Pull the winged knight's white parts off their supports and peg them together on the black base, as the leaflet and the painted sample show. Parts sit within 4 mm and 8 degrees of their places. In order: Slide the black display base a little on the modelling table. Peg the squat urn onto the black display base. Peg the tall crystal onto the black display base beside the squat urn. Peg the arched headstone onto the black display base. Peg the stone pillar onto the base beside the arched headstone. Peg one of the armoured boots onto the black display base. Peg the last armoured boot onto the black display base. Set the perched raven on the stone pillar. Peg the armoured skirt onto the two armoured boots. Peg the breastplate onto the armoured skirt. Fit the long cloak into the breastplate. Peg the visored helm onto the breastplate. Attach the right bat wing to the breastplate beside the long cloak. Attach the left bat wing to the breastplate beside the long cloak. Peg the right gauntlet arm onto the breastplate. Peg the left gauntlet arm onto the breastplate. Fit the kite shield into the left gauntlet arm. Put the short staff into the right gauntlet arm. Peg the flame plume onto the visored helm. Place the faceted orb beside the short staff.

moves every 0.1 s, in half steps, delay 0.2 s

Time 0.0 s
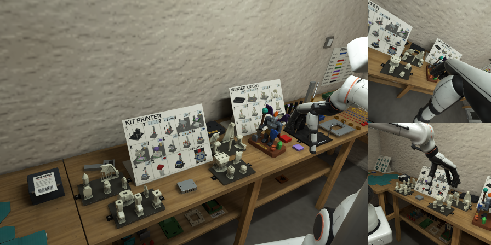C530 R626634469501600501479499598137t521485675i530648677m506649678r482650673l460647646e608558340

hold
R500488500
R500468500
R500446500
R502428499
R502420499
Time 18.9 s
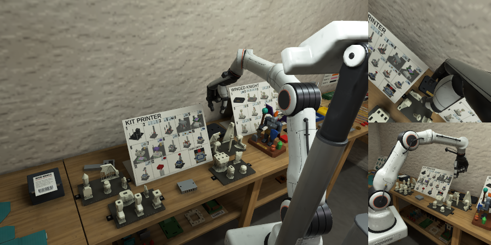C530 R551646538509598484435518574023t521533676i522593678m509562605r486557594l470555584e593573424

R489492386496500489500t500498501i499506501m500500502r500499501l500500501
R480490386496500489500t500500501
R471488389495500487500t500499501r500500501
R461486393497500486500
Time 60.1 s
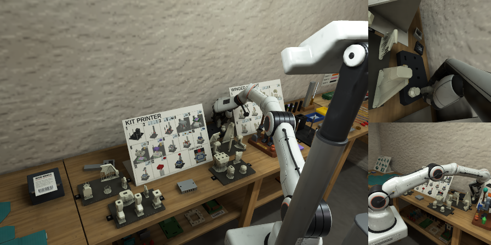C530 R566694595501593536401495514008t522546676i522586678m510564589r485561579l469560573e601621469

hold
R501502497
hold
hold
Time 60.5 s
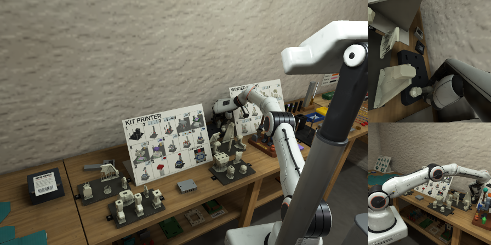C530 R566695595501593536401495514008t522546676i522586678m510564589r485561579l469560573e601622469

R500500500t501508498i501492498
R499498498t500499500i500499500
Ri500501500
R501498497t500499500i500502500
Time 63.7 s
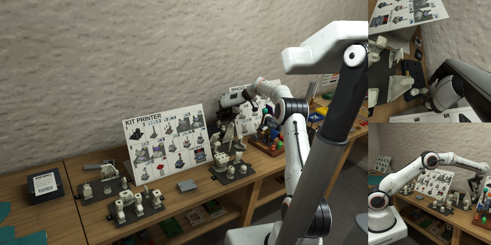C530 R573680584501593536401495514023t521536676i521598678m509562605r486557594l470555585e603602459

Rt500479503i500523503m498502528
Rt500466502i504536501m497531559
Rt501462499i509538497m497576562
R501498497t500470495i507523496m500572538
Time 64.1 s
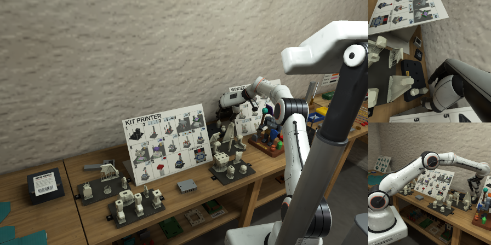C530 R572680584501593536401495514046t521521679i522616681m508562626r486557594l470555585e603602459

Rt500483496i508512497m503543510
R501498497m503522500
hold
hold
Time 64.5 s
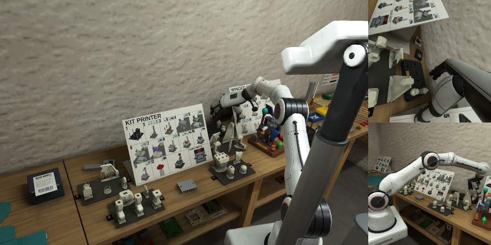C530 R573680584501593536401495514135t521485675i532643679m508638678r486557594l470555585e603602459

hold
hold
Ri500503499
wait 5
R501494497t500503501i500499500m500499500
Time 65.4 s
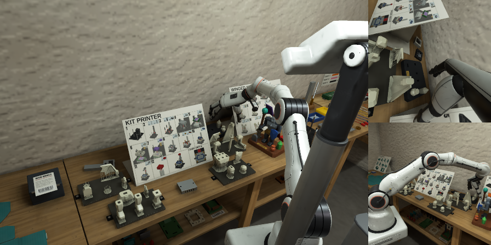C530 R573680584501593536401495514137t521484675i534647678m509649678r486557594l470555585e603602459

R501474497498502501500t500512502i500494501m500494500
R499448498498504501500t500517501i500490500m500488499
R497420492499506503500i500494499m500489500
R494404481499506503500t500510500m500489500
R491404461498508501500t500511500i500494499m500488500
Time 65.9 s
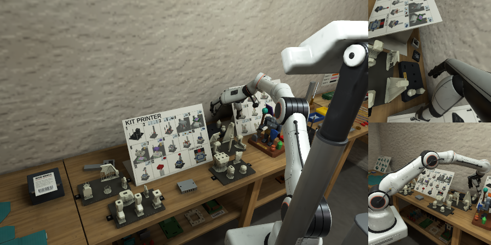C530 R572670583501594535402494517115t522501677i533635679m509638678r486557594l470555585e603600457

R482414441496508501500t500514500i500490499m500488500
R475436422496508501500t500512500i500490500m500488500
R470458407496510501500t500510500i500489500m500488500
R470484398494510502500t500509500i500488500m500488500
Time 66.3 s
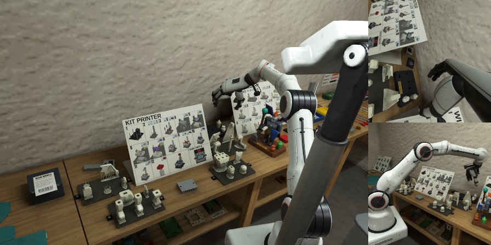C530 R569652572502594534403493523088t521515677i533625678m509623678r486557594l470555585e602586444

R469498396495510504500t500508500i501489500m500488500
R469508396495510504500t500508500i501488500m500488500
R466508395494510502500t500508500i500488500m500488500
R463510397492510503500t500509500i500488500m500488500
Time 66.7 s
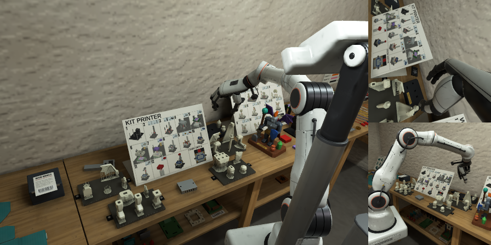C530 R561651547502595531406492532058t521527677i534608678m509605678r486557594l470555585e600572422

R460512400492510503500t500509500i500487500m500488500
R454514404494510502500t500510500i500487500m500489500
R447514406495512504500t500510500i500494500m500495500
R441516408493512504500t500504500i500494500m500496500
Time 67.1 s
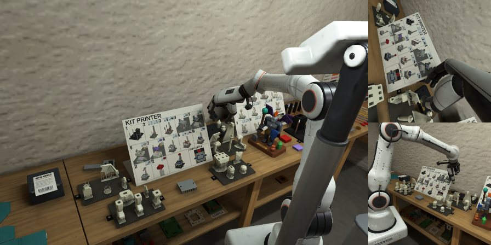C530 R552654526503596528409491540031t521539677i534591678m508590678r486557594l470555585e599566403

R439516413492512503500t500504500i500497500
R432518419494512502500t500502499m500498499
R427518421495512504500t500508498i499496499m500496499r500500497l500501498
R426518426495512504500t500502500i500499500m501500500r500499500l501500500
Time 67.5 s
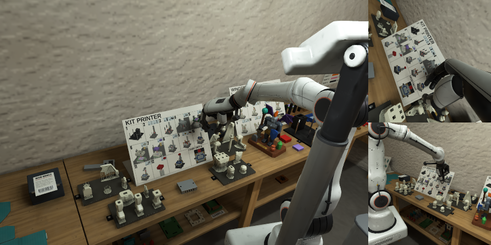C530 R539658509503597524413491549023t522544677i534588678m508587678r486557594l470555585e601564390

R425518428495512504500i500501500r500500501l500500501
R424518433495512504500i500502500
R429518435496510506500t500499500m500501500
R435516440496510506500
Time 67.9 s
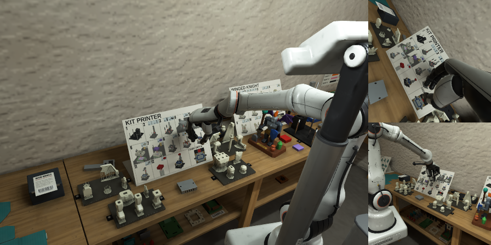C530 R520663492503598521419490557021t521546677i534588678m509587678r486557594l470556585e603564385

R438516443493510504500
R439514445495510504500
R439514445495510504500
R438516443496510506500
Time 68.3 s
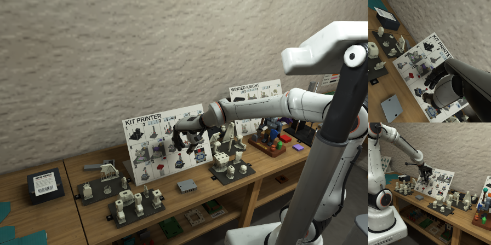C530 R506666479502598518423490563021t521545676i533588678m509588678r486557594l469556585e602564385

R433518440496512506500
R426518437495512504500
R417518435495512504500
R414520440495512504500
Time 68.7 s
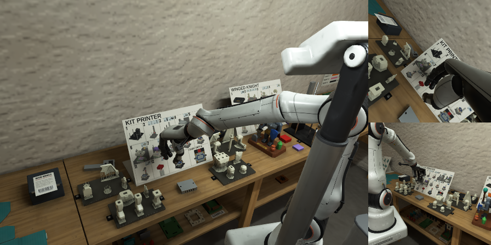C530 R493670468501599514428491569021t521545676i533588678m509588678r486557594l469556585e598564388

R410518448495512504500
R406516454496512506500
R404514461496510506500
R402514466495510504500
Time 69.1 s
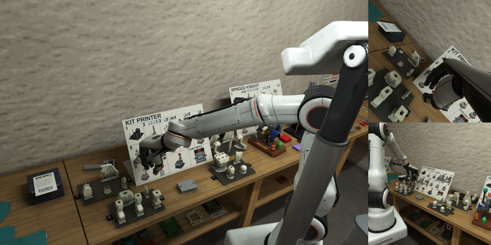C530 R472674456500599511435492576021t521545676i533588678m509588678r486557594l469556585e584566393

R399512475495510504500
R396512480498510505500
R397510484498508505500
R396508487498508505500
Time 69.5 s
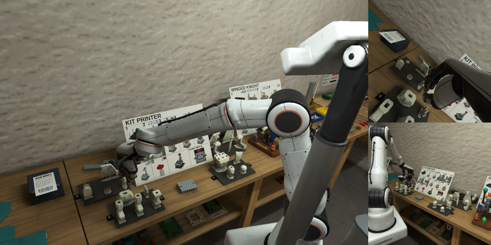C530 R450677449499600508442493581021t521545676i533588678m509588678r486557594l469556585e565573396

R397510489498508505500
R399512490498508505500
R408510489498506505500
R423510492499504504500
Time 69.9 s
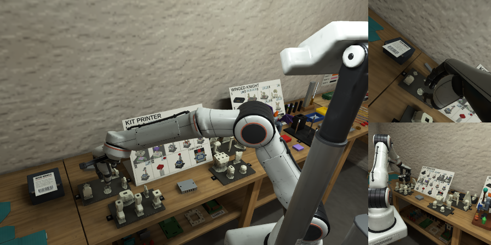C530 R427680446498600505447494585021t521545676i533588678m509588678r486557594l469556585e546584397

R447510495
R467508496501502502500
R485504499
hold
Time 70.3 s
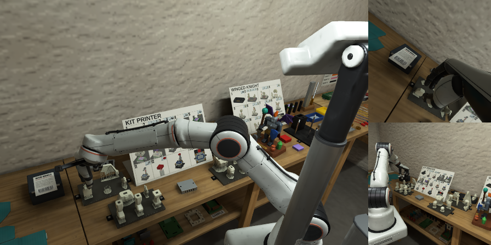C530 R413683445498600505450495586021t521545676i533588678m509588678r486557594l469556585e536595398

hold
R503496501
hold
hold
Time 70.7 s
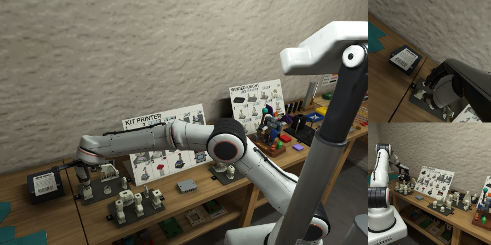C530 R413683445497600505450494586021t521545676i533588678m509588678r486557594l469556585e535595398

R503498501
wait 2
R503500501
R502510499
R502522499
R502534499
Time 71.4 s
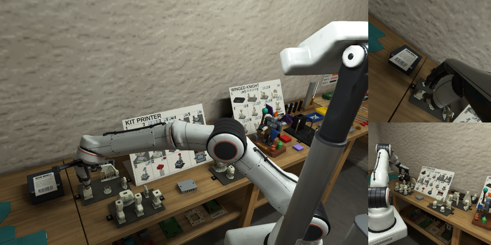C530 R413685445497600505450494586021t521545676i533588678m509588678r486557594l469556585e535595398

R502540499
R502536499
R502524499
R502512499
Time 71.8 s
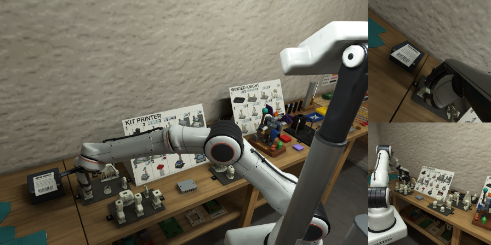C530 R413693445497600505450494586021t521545676i533588678m509588678r486557594l469556585e533598398

hold
hold
Rt500502500i500498500m500498500
Rt500504500i500496500m500495500
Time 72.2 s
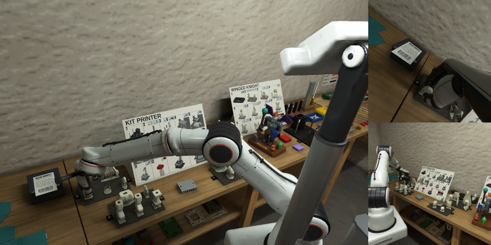C530 R413694445497600505450494586020t521546676i533587678m509587678r486557594l469556585e533598398

Rt500504500i500496500
Rt500504500i500495500m500495500
Rt500504500i500495500m500495500
Rt500504500i500495500m500495500
Rt500502499i500499499m499498499
